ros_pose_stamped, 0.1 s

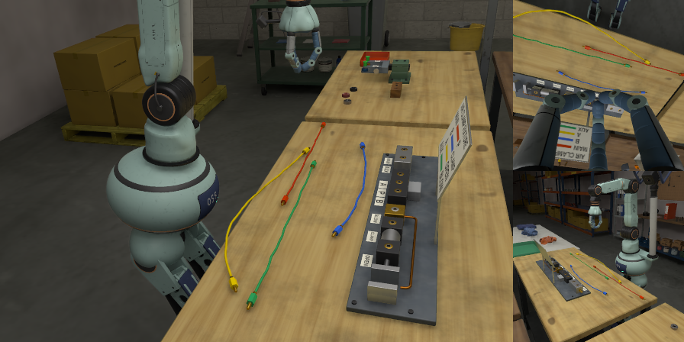R 348 17 361, 0 0 -100, 27 96 0, 6, tips 0 -14 144, 8 4 143, -8 4 143. Base. Camera 637 -1171 706, -30 84 -46, 95 30 -8
pose: {position: {x: 0.3477, y: 0.0169, z: 0.3614}, orientation: {x: -0.135, y: -0.991, z: 0.001, w: 0.001}}
gripper: {position: 0.0062}
thumb: {thumb_x: 0.0000, thumb_y: -0.0141, thumb_z: 0.1443}
index: {index_x: 0.0084, index_y: 0.0045, index_z: 0.1432}
middle: {middle_x: -0.0085, middle_y: 0.0045, middle_z: 0.1433}
base: {forward: 0.0000, left: 0.0000, turn_left: 0.000}

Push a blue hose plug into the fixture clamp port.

pose: {position: {x: 0.3452, y: 0.0176, z: 0.3620}, orientation: {x: -0.135, y: -0.991, z: 0.000, w: -0.001}}
gripper: {position: 0.0194}
thumb: {thumb_x: 0.0000, thumb_y: -0.0182, thumb_z: 0.1466}
index: {index_x: 0.0151, index_y: 0.0091, index_z: 0.1462}
middle: {middle_x: -0.0151, middle_y: 0.0091, middle_z: 0.1462}
base: {forward: -0.0012, left: 0.0004, turn_left: -0.001}
